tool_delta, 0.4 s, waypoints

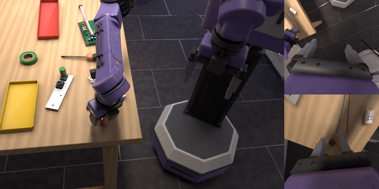R -68 676 460, -17 97 20, 76 0 65, 46. L 202 439 411, 0 100 0, 91 0 -41, 94. Camera 711, 7 77 64, 100 -9 0

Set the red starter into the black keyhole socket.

R500501500500500500454 L500500500
